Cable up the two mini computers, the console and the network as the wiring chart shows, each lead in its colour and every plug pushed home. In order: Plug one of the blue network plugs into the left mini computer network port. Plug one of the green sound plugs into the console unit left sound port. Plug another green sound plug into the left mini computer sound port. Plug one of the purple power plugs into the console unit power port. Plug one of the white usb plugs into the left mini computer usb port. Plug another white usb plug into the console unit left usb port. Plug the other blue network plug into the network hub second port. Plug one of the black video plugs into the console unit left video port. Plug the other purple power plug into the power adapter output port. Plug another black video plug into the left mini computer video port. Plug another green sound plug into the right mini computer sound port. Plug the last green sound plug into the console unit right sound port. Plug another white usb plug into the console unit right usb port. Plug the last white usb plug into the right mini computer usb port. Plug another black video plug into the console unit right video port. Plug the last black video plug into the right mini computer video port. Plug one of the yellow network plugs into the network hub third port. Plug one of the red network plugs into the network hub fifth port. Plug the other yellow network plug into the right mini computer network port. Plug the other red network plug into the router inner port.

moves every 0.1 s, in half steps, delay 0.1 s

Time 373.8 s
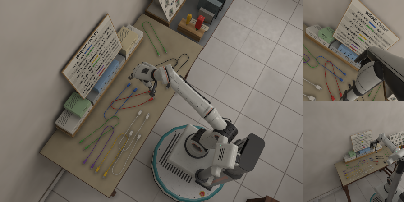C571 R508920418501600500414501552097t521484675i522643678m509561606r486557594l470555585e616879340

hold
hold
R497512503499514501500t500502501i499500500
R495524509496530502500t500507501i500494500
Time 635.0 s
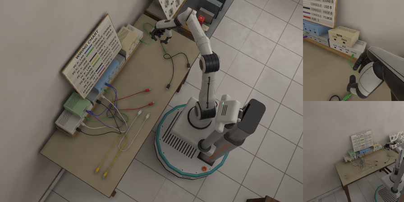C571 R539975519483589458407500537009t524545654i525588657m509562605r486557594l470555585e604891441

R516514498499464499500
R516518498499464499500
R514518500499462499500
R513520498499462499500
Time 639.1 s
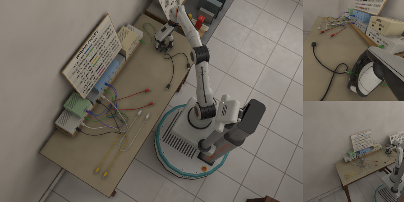C571 R552997514518589458407500462000t525551654i526577656m509562592r486559582l470558574e596910463

hold
R500496497t501510496i502491495m500502499r499502499
R497478494500504500500t501513495i502488494r500502499
R494456492500510500500t501512495i502489494m500501499
R488446483500522500500t501510496i502490495
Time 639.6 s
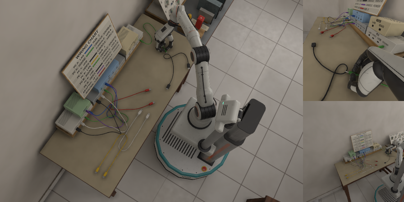C571 R552995514517589458407500463000t525552654i526577656m509564590r486560580l469559572e596909462

R482452475500532500500t501505498i501494497
R479460472500536500500
R479466472500538500500t501507497i502492496
R479466472501540501500t501509496i502491495
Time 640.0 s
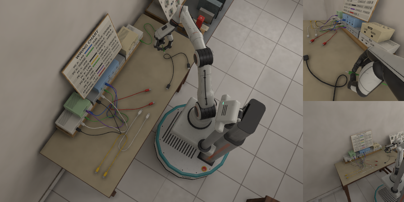C571 R547985510509589455401501483000t525552654i526578656m509564589r486561580l469559572e599899453

R479468472501538501500t501511495i502489494
R479470472501538501500t501512494i502488493
R478474474501538501500t502513493i503487492
R479478472501538501500
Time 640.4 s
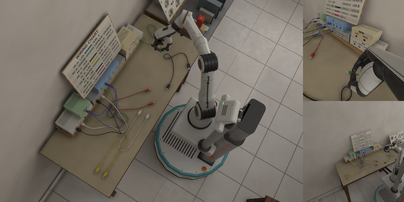C571 R542979504495589454401501512000t525552654i526578656m509564589r486561580l469559572e603890439

R478484471501538501500t502514494i502485492
R478490471501538501500
R478494471501538501500
R478496471501538501500
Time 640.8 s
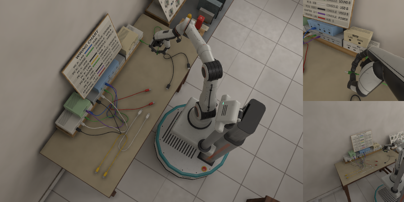C571 R536976499482589457408501540000t525552654i532576657m509564589r486561580l469559572e606883424

R478498471503538500500
R478498471503538500500
R478498471501538501500t504515493
R478498471500538500500
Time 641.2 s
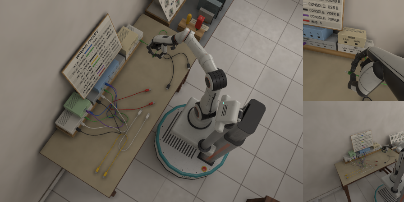C571 R531975493471589464424501564000t524552655i532576657m509564589r486561580l469559572e609879409

R478500471501538499500
R476500472501536499500
R476500470501536499500
R479500475501532499500
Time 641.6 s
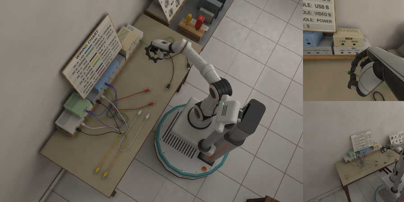C571 R525976488462589474445501584000t525553655i532576657m509564589r486561580l469559572e614879395

R482498478503528500500t505515492i497486491
R485498481501526499500
R487498482500522500500
R485500486500520500500
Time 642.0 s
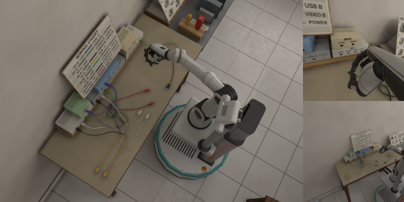C571 R521975483458589484465501594000t525553655i530576657m509564589r486561580l469559572e620879388

R490500488500518500500
R490500488500518500500
R490500488500518500500
R488500486500518500500
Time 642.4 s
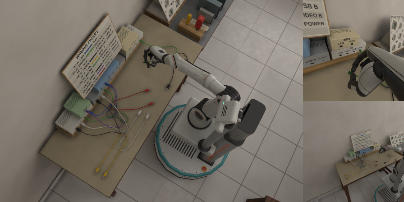C571 R518975481455589490479500598000t525553655i530576657m509564589r486561580l469559572e623880386

R488500486499518499500
R487500485499520499500t506515492i499486491
R485502483500524500500
R482502481500528500500i502487492
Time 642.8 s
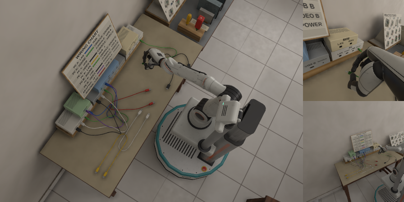C571 R515976478455589496493501600000t526552655i527577657m509564589r486561580l469559572e625880387

R477502478500532500500
R474502475500536500500
R474504473500538500500
R474506473500538500500
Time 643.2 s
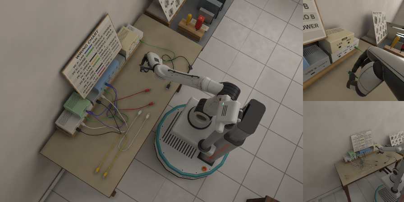C571 R511976474455589508517500599000t528552655i526577657m509564589r486561580l469559572e623879392

R474508473499536499500
R471508475497536500500
R465512478497538500500
R460516487499534499500
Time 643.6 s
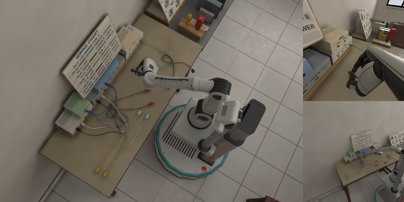C571 R505977469458588521544500590000t528552655i526577657m509564589r486561580l469559572e611878398

R455520501499522499500
R459520511497510500500
R479512511497504500500
hold
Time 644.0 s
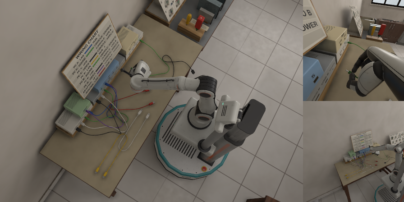C571 R496980468463589528560499580000t528552655i526577657m509564589r486561580l469559572e594881402

Rt501515492i502489494
Rt501510494i502493496
Rt500507496i501495497
R501498501
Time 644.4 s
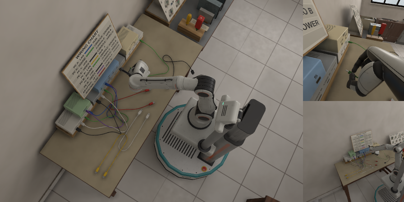C571 R495981469463589527560500580000t528552655i526577657m509564589r486561580l469559572e594881402

R493496504499494499500
R482494508497488497500
R473494511497488497500
R472494512499488499500
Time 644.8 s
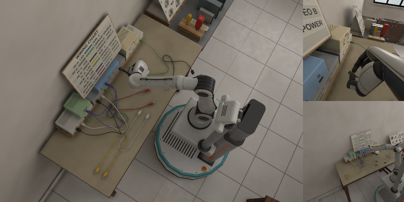C571 R493980470463590525556500583000t528552655i526577657m509564589r486561580l469559572e593881402

R475496512499492499500
R481498512499496499500t499508495i501493496
R486498509t499507496i501495497
R492498506
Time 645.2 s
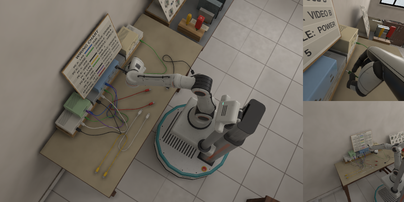C571 R487980472464591521551500586000t528552655i526577657m509564589r486561580l469559572e589882404

Ri501494497
Rt500506497
hold
hold
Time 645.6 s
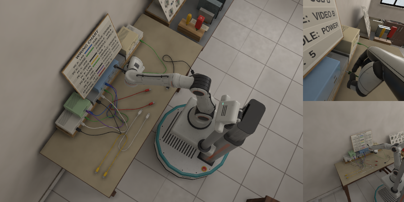C571 R486980473464591521551500586000t527552654i526578657m509564589r486561580l469559572e588882404

R504494504501492501500
R506490508501484501500
R506492508t500507497i502493496
Rt500508496i502491495
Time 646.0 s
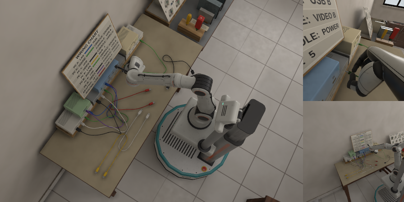C571 R486979473462590520546500589000t527552654i526578657m509564589r486561580l469559572e591881404

R497498503t499507497i501492496
R494498503t500506497i501493496
R496498504
R496498504
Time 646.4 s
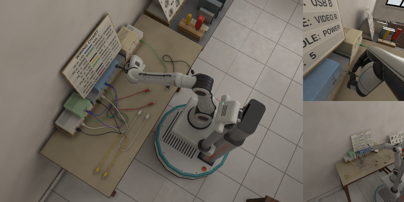C571 R486979474462590519545500589000t526552654i526578658m509564589r486561580l469559572e591882404

Rt501507497i501492495
Rt502509496i502490494
Rt501510495i502489493
Rt502509496i502490494
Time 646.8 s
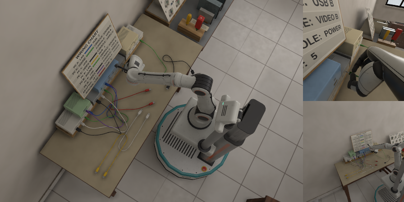C571 R485979475462590519545500589000t525552654i526578657m509564589r486561580l469559572e590882404

Rt502510495i502489493
Rt502512494i503487492
R499498501t503516492i504484490m500500501
R494498503499502501500t504524486i505476483
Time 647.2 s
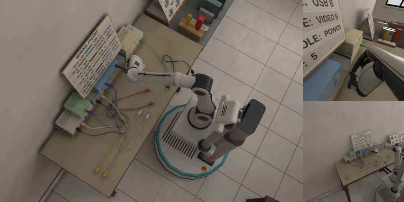C571 R485979475462590519545500589000t525552654i526578657m509564589r486561580l469559572e590882404

R489498506500504503500t504526485i506475482
R488498507502510504500t505527485i506473482
R489498506503514503500
R490498505503514503500
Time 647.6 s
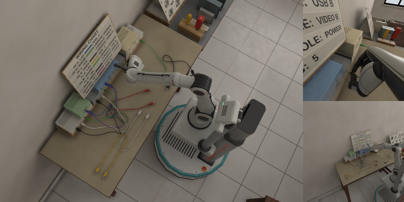C571 R484979475461590521549501587000t522553654i526578657m509564589r486561580l469559572e588882405

R490498505501512501500
R492498506500512500500
R490498507500510500500
hold
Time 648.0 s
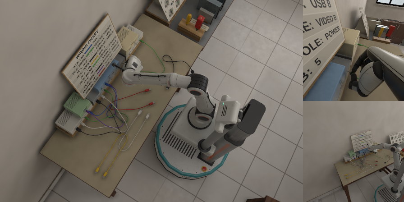C571 R483979476462589526557500582000t522553654i526577658m509564589r486561580l469559572e584884405

R493498504499502501500
hold
Rt509527484i506473480m500500499
R496496504
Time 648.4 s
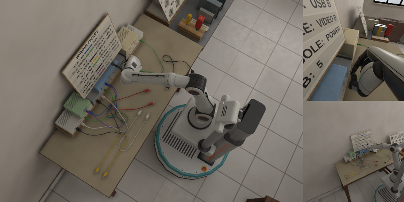C571 R482979476462589527559501581000t522553654i526577658m509564589r486561580l469559572e583884406

hold
R504498498t509526485i506474481
R514498491t509525486i505475482
R528498479i505476483
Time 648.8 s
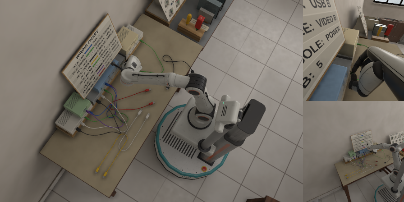C571 R482979476462589527559501581000t522553654i526577658m509564589r486561580l469559572e583884406

R544500462t507522488i504479485
R555502453t507519490i504481487
R551502455t507521489i504479485
R541502465t507523487i505478484
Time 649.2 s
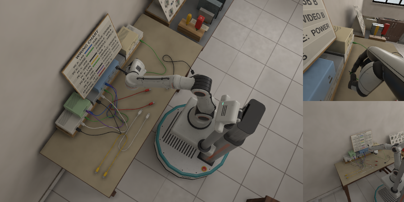C571 R490980469462589527559501581000t524552655i526577658m509564589r486561580l469559572e591881403

R523502481i505479486
Rt501519490i504483490
hold
hold
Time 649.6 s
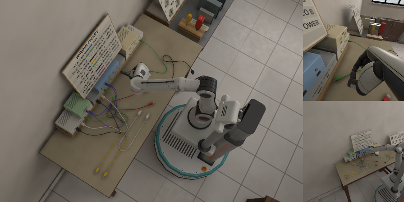C571 R496980464462589527559501581000t527557653i527571654m509564588r486561580l469559572e596880401

hold
hold
Rt501515491i503488492m500499503r500500501l500500501
Rt499502497i500502498m500499507r500496504l501497504
Rt498489501i498515502m499498513r500495509l502496508
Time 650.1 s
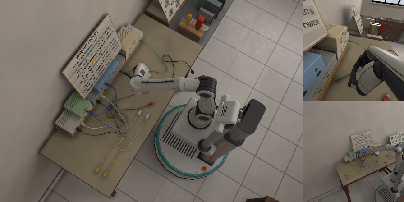C571 R496980464462589527559501581000t526557653i527571654m509564589r486561580l469559572e596880401

Rt498486502i498518503m499499508r500498508l500498506
Rm500500503r500500505l500499504
Rt500495501m500500503r500500503l500500502
Rt500499500m500500503r500500503l501499503
